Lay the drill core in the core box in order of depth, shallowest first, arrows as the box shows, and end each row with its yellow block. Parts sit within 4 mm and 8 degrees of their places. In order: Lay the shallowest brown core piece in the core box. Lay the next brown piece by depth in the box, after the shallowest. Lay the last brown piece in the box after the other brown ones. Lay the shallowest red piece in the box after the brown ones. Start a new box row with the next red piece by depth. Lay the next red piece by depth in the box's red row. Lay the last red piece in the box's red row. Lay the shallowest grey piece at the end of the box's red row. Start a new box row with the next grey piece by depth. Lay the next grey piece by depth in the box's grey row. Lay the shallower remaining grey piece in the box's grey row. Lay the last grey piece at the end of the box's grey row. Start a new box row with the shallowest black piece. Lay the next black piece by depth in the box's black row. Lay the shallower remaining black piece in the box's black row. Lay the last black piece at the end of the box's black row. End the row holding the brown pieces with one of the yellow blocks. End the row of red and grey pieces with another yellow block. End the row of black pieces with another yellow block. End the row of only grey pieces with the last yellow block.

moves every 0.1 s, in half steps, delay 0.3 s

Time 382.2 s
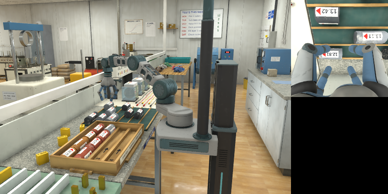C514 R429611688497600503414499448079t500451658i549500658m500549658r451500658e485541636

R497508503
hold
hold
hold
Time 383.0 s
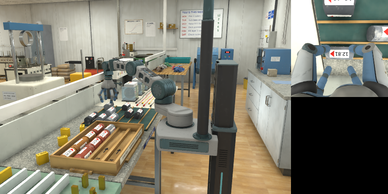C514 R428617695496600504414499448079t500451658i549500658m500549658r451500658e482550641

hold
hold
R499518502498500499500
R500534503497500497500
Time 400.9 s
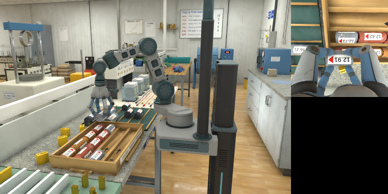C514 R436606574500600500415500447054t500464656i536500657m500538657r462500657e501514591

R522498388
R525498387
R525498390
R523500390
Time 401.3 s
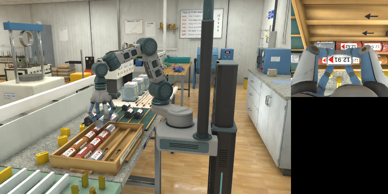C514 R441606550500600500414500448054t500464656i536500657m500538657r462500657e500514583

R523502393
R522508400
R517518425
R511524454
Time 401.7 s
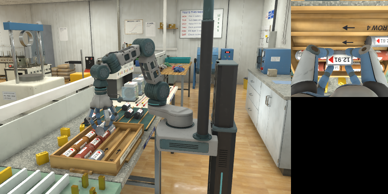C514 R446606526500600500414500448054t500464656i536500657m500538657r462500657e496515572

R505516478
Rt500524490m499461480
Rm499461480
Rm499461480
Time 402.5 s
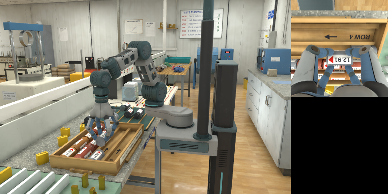C514 R450611509500600500414500448054t500464656i536500657m500538657r462500657e492518561

R498542496m498461480
R497548495t500523491m498461480
R498544493m498461480
R498532496m498461480
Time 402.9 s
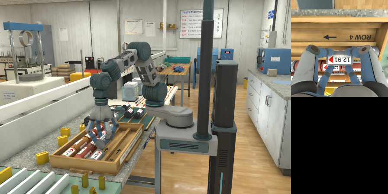C514 R449615508500600500414500449054t500464656i536500657m500538657r462500657e491519560

R500518500m498461480
Rm498461480
Rm498461480
Rm498461480
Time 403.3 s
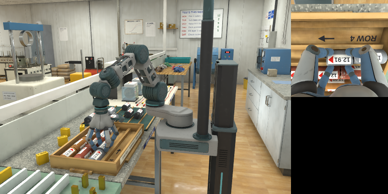C514 R449623507500600500414500449054t500464656i536500657m500538657r462500657e488522556

Rm498461480
R500498500t500512496i480500492m499479492r521500492
Rt500499500i501500500m500499500r501500500
R500494500t500498500i502500500m500502500r498500500
R500490500t500496500i504500500m500504500r496500500
R500478503500502500500t500491500i510500500m500509500r491500500
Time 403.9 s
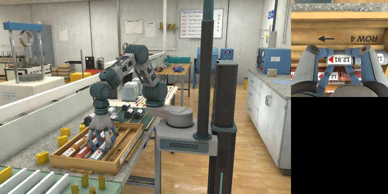C514 R449624507500600500414500449055t500464656i536500657m500538657r462500657e488523556

R501458511500504500500t500490501i510500500m500509500
R498442533500514500500
R496440563500526500500
R496454588500536497500
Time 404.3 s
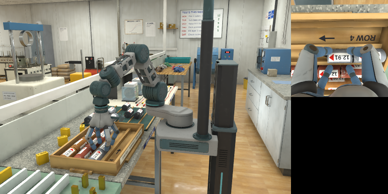C514 R449622507500600500414500449064t500459656i541500657m500542657r457500657e489522557

R494474603500542497500
R493490610500546500500
R495498611500548500500
R495500611501546498500t500499500
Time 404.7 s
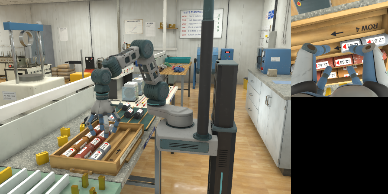C514 R448610519500600499406500465078t500452657i549500657m500549657r452500657e494517568

R492500611501546498500
R492500611500546500500
R495500611500546500500
R495500611503546500500i500500501
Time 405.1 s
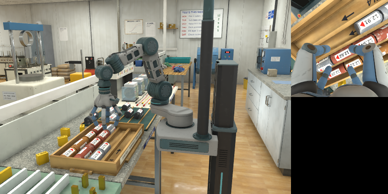C514 R447609546500600499400500503078t500451657i549500657m500549657r452500657e501514581

R493500610503548500500
R493500610500548500500
R493500613500546500500
R493500613501546498500e510508535
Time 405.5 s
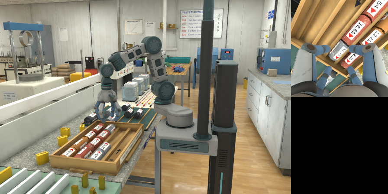C514 R446609570500600499407500537079t500451657i549500657m500549657r452500657e507512591

R493500610501546498500
R494506608502546501500
R492516601502542501500
R495528580500534500500
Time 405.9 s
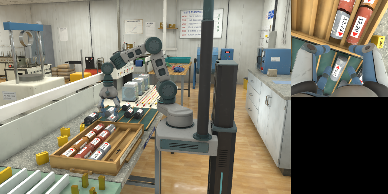C514 R445609591500600499423501564079t500451657i549500658m500549657r452500657e510513598

R497538550500522500500
R499532523502510501500
R500516506
hold
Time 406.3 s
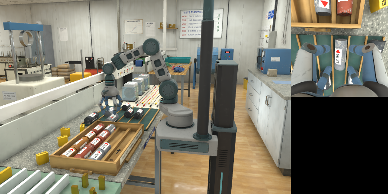C514 R444613614500600499448501585079t500451657i549500658m500549657r452500657e508515605

hold
hold
R500518500
R499534502501500498500
R499538502
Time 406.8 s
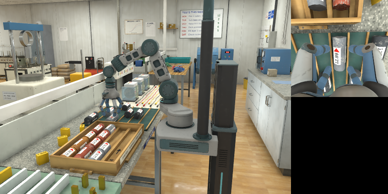C514 R444617615500600499450500587079t500451657i549500658m500549657r452500657e506516606

R500530500
R501518498
R500506500
hold
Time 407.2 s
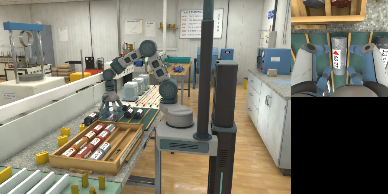C514 R444621615500600500450500587079t500451657i549500658m500549657r452500657e503517606

hold
Rt500504501i494500500m500496501r504500501
hold
Rt500505500m500496500r505500500
Rt500506500i494500500m500495500r505500500
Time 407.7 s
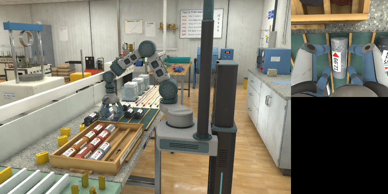C514 R444624615500600500450500587079t500451657i549500658m500549657r452500657e502518606

Rt500506500i494500500m500495500r506500500
Rt500505500i494500500m500495500
Rt500499500i500500499m500499500r500500499
Rt500511496i483500494m500484495r516500495
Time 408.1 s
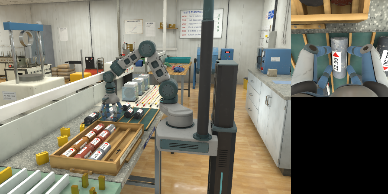C514 R444624615500600500450500587069t500456658i543500658m500545657r456500658e502518606

Rt500522491i467500486m500469487r531500487
Rt500530487i457500478m500458479r542500479
R500492500t500527489i459500479m500461481r540500480
R500480500r539500481
R500456497502496501500
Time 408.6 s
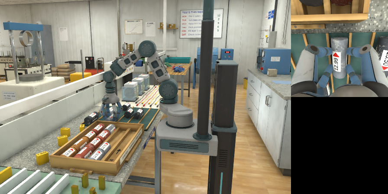C514 R444624615500600500450500587059t500461656i539500657m500539657r461500657e502518606

R500428494502492501500
R502420476500474500500
R507432448500442500500
R511454425500418500500
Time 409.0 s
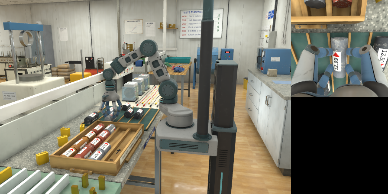C514 R444618615500600501448499586055t500463656i537500657m500537656r463500656e504517606

R513476417500412500500
R512490418498410499500
R512494421498410499500
R513496419500410500500
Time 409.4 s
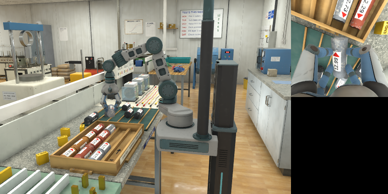C514 R446606603499600501416499554055t500463656i537500657m500537656r463500656e512513602

R513496419500410500500
R512496418498410499500
R512498421498412499500
R512498421500412500500
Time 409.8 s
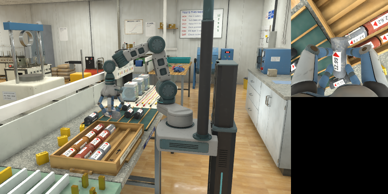C514 R448606586499600500401499490055t500463656i537500657m500537656r463500656e514512598

R513496419499410502500
R512496418499410502500
R513496419500412500500
R512496421500412500500
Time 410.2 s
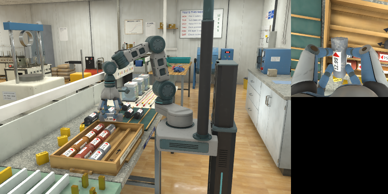C514 R450606569500600500429500430055t500463656i537500657m500537656r463500656e512512594

R512498421500410500500
R512500421500412500500
R514506422500414500500
R510512435500428500500
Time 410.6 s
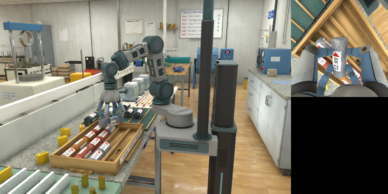C514 R453606551500600499487499401055t500463656i537500657m500537656r463500656e509512588

R506518456499450502500t500524491m501463482
R505518475497472500500
R502508491498488499500
hold
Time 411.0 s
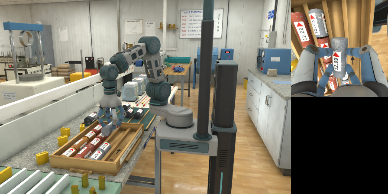C514 R455609536500600500544500410055t500463656i537500657m500537656r463500656e504513581

hold
R502496501
Ri460499479m501463481r538499481
R500500500
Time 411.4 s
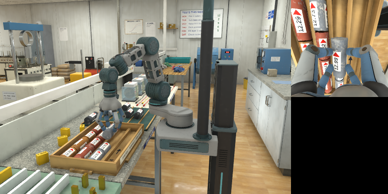C514 R455611534501600499552499415055t500463656i537500657m500537656r463500656e502513579

R501516498502500501500
R501532498
R500544494500500503500
R499546492i460499479m501463481r538499481
R500536494i460499479m501463481r538499481
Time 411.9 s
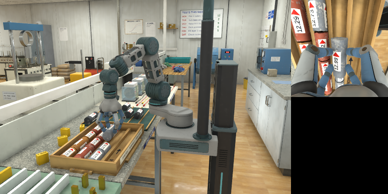C514 R456614534500600500552500415055t500463656i537500657m500537656r463500656e502513578

R501524498i460499479m501463481r538499481
R502510501i460499479m501463481r538499481
Ri460499479m501463481r538499481e505514504
Ri460499480m501463482r538499481e506512505
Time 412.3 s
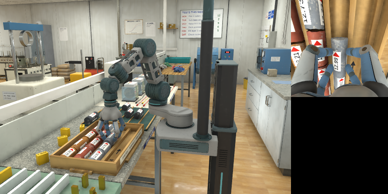C514 R455623533499600500552500414055t500463656i537500657m500537656r463500656e498515574

R500496500i460499480m502463482r538499481e506514502
Ri460499479m502463481r538499481e505508504
Ri460499479m502463481r538499481
Ri460499479m502463481r538499481
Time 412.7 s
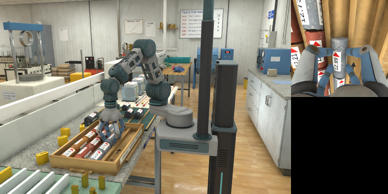C514 R455624533499600500552500414055t500463656i537500657m500537656r463500656e498516573

R500500500t500518493i469499486m501471487r529499487
R502498501t500506498i489500497m500490497r510500497
R500494500t500499500i501500500m500501500r499500500
R500492500t500497500i503500500m500503500r497500500
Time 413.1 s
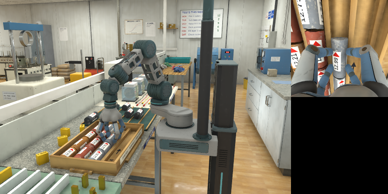C514 R455624533499600500552500414055t500463656i537500657m500537656r463500656e498517574

R500484503t500495500i505500500m500505500r495500500
R499464510500504500500t500490501i510500500m500510500r490500500
R497444521500508500500m500509501r491500501
R493440552500518500500
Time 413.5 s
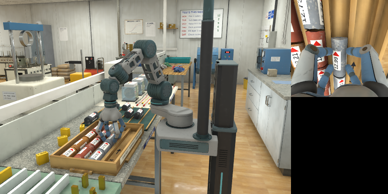C514 R455623533499600500552500414058t500461656i539500657m500539656r461500657e498517574

R488448579501528498500
R484468599500536497500
R480486609500540497500
R481496612500542500500
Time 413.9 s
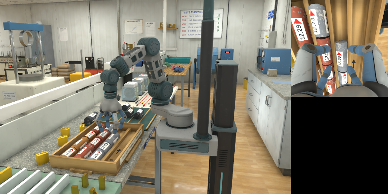C514 R454613538499600500546500411077t500452657i548500657m500548657r452500657e503514580

R481500612502542501500
R481500612501542498500
R479500611501542498500
R481500612500540500500
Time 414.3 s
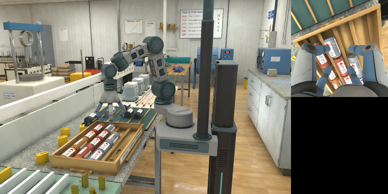C514 R450609564500600499514499401078t500451657i549500657m500548657r451500657e509512590

R481500612502540501500
R481500612502542501500
R481500612501542498500e490512533
R481500612501540498500e484516537
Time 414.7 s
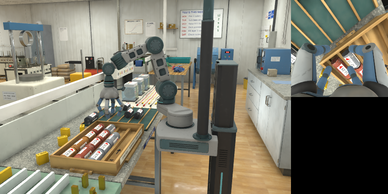C514 R447609585500600499488499401078t500451657i549500657m500548657r451500657e511513597

R481500612502540501500
R479500611502542501500
R479500611502542501500
R481500612502542501500
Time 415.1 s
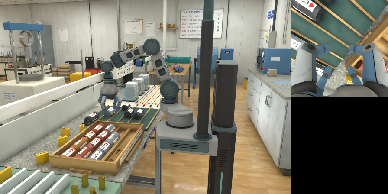C514 R443609612501600499455500411078t500451657i549500657m500548657r451500657e508515604

R480502609502540501500
R481512605500538500500
R482522595501536498500
R490534567503526500500
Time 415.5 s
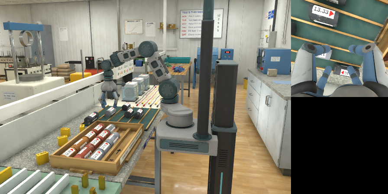C514 R439609637500600499429500430078t500451657i549500657m500548657r451500657e503519613

R493538536502514501500
R497524513
R497508503
hold
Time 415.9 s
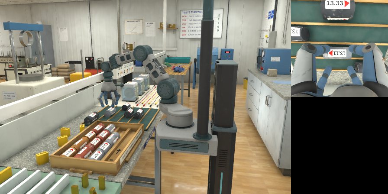C514 R436615654501600499415500447078t500451657i549500657m500548657r451500657e496525621

hold
R503518500502500501500
R503534500
R503538500
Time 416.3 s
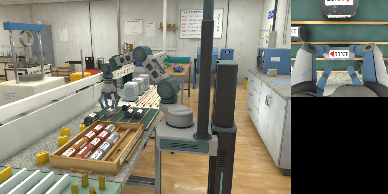C514 R435617655500600499415500448078t500451657i549500657m500548657r451500657e494527623

R500530500
R500518500
R500506500502500501500
hold
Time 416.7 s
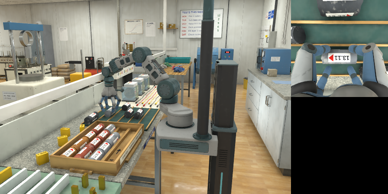C514 R436623655500600500415500448078t500451657i549500657m500548657r451500657e494528623

hold
Rt500504500i496500500m500495500r505500500
hold
Rt500504500i496500500r505500500
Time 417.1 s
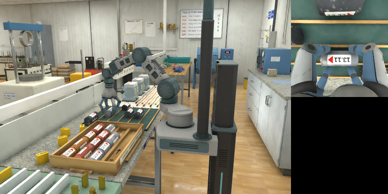C514 R436625655499600500415500448078t500451657i549500657m500548657r451500657e493528624

Rt500504500i496500500m500495500r505500500
Rt500504500i496500500m500495500r505500500
Rt500504500i496500500r505500500
Rt500499500i496500500m500501500r499500500
Rt500504499i493500499m500492498r508500498
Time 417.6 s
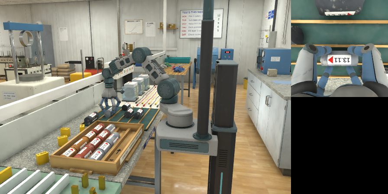C514 R436625655499600500415500448067t500457657i544500657m500543657r457500657e493528624

Rt500515496i477500493m500476492r524500492
Rt500526490i463500484m500462483r539500482
R500498500t500527489i460500480m500460480r540500480
R500488500
R501470498t500523491
R501444496i464500482
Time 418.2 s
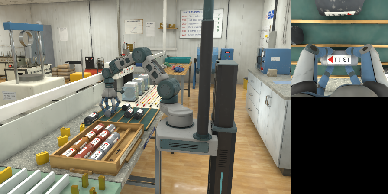C514 R436624655499600500415500448058t500461656i539500657m500538657r462500657e493528624

R503424487e524480487
R511424459
R523438427
R529462404
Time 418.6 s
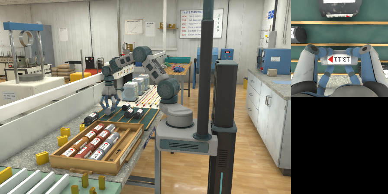C514 R436619655500600500415500448055t500463655i537500656m500537656r463500656e495526622

R530484397
R531496395
R533498394
R531496393
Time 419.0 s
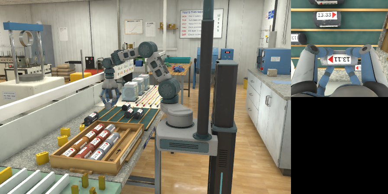C514 R439607644499600501415500448055t500463655i537500656m500537656r463500656e504519615

R533496394
R531498395
R531498393
R531496393
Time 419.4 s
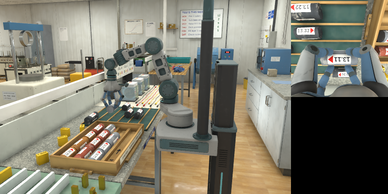C514 R447606619499600501415500448055t500463655i537500656m500537656r463500656e513513606

R531496393
R531498395
R531500395498500496500
R530502397
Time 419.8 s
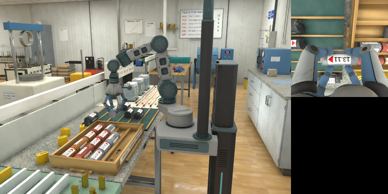C514 R453606596499600501414500448055t500463655i537500656m500537656r463500656e519511600

R528508406
R521518429
R514522456
R506514481
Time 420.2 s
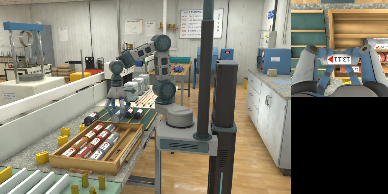C514 R460606573500600501414501448055t500463655i537500656m500537656r463500656e520510596

R502504494
hold
hold
R498516499
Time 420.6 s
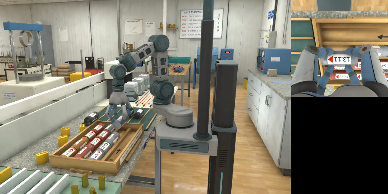C514 R463610563501600501414501448055t500463655i537500656m500537656r463500656e517510594

R497536497500500503500
R495546493
R498546493
R500536494
